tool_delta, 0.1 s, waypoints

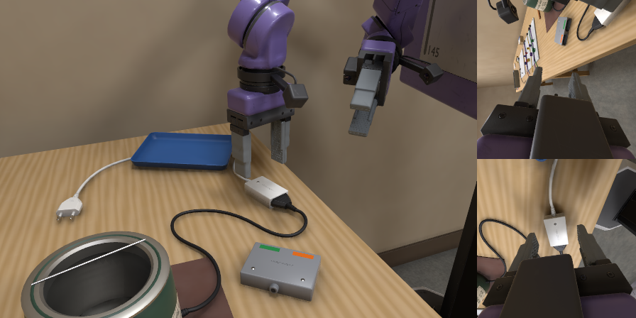R 29 283 559, 0 100 0, 79 0 62, 66. L 178 208 552, -40 45 -80, 15 89 43, 46. Camera 344, -1 45 90, 100 3 0

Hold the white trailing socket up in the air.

R503499510500500498500 L500500501
